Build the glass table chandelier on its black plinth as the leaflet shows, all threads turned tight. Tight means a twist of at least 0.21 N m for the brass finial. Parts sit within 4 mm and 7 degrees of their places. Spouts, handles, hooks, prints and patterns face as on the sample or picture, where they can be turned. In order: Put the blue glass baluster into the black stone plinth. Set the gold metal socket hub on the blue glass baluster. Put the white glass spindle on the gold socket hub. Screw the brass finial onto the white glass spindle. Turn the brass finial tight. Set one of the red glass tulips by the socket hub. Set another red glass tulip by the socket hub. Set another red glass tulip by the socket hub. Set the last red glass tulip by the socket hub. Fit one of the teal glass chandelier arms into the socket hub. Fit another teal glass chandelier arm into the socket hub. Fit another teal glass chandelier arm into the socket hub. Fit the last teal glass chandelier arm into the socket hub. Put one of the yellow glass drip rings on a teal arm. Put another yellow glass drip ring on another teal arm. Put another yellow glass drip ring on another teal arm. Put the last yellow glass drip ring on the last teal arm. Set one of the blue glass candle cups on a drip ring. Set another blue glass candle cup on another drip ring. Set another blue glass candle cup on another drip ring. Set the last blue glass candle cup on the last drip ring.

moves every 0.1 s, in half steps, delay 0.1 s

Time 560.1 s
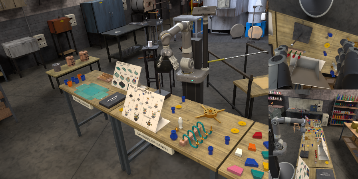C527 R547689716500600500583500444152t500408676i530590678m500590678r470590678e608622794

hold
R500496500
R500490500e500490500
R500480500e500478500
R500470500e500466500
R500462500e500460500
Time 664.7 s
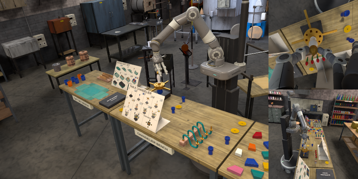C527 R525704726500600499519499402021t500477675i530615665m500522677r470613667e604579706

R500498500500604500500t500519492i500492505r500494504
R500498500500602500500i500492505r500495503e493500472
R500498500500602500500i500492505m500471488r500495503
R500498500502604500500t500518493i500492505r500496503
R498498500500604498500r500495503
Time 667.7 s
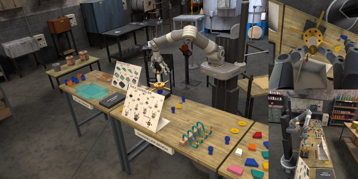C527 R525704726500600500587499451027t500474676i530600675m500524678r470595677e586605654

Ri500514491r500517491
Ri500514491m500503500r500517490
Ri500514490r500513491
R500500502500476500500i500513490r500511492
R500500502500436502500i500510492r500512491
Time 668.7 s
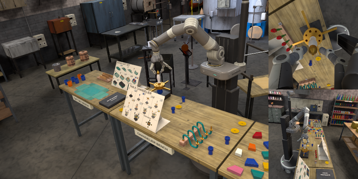C527 R525704726500600500592500539036t500469676i530624658m500529678r470624658e591594665

R498500500500404500500
R500500500500404500500i500502498
R500500500500402500500
R500498500498402500500t500508500m500493500
R500498500498404500500t500503499i500502498m500497499
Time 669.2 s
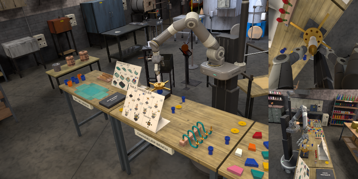C527 R525704726501600500511500599034t500470676i530623659m500528678r470625657e596585680

R500500500500426500500t500510497i500499501m500485496r500495504
R500500500500466500500t500505500i500502498m500496500r500501500
Rt500499501m500499502r500501499
Rt500506498i500501499m500491497r500500501
R502500500t500516494i500498502m500476490r500494505
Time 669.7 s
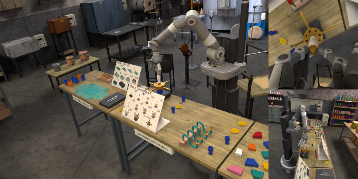C527 R525704726501600500477500597024t500474676i530622660m500522678r470624657e598583684

R502500500500524500500t500524489i500494505m500466482r500493506
R502500500500566500500t500523490i500492506r500492506
R502500500500592500500t500524490i500492506m500466483r500492506
R502498500500598500500i500494504r500492506
R500498500500594500500i500498501r500492505
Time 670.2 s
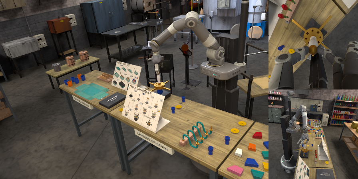C527 R525704726500600500529500596020t500476675i530610669m500520676r470614665e596585679

R500498500502580500500r500492505e486522459
R500498500502572500500i500502498r500492505
R500498502500568500500r500492505
R500498502500568500500r500492505
R500498502500568500500
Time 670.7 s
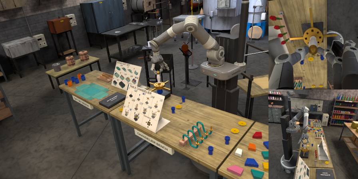C527 R525704726500600500587500550020t500476675i530602674m500520676r470602673e593591669

R500498502500568500500
R502498502500570500500
R500498502500560500500t500523491m500465483r500500499
R500498502500540500500
R500498502500528500500
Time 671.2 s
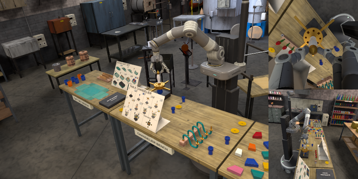C527 R525704726500600500600500492021t500476675i530602674m500520677r470597676e589598661

R500500500500494500500r500497501
hold
hold
hold
hold
R500500498500506500500
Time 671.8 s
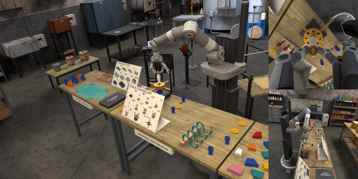C527 R525704726500600500600500492020t500477675i530602674m500520677r470595676e589598660

R500500498500510500500
R500500496500512500500t500521492i500505497m500468484
R500500496500514500500m500466483
R500500496500514500500t500523491m500465482
R500500498498512500500i500504497
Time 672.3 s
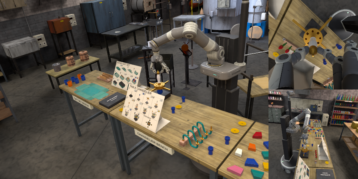C527 R525704726500600500598500481021t500476675i530605672m500520677r470595676e588600658

R500500498498512500500
R500500498500514500500
hold
R500500498500504500500
hold
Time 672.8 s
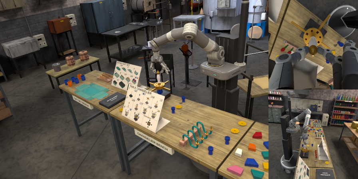C527 R525704726500600500596500473021t500476675i530602674m500520677r470595676e588601657

hold
Rt500512496i500503498m500481493
Rt500501500i500501500m500499500
R500500500t500499500m500501500
Rt500498500m500502500
hold
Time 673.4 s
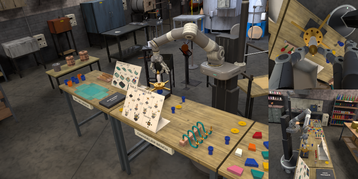C527 R525704726500600500596500473026t500474675i530602674m500523677r470595676e588601657

Rr500502499
Rt500499500i500503498r500505497
hold
Rr500504498
Ri500502499
Rt500501500r500501500
Ri500499501
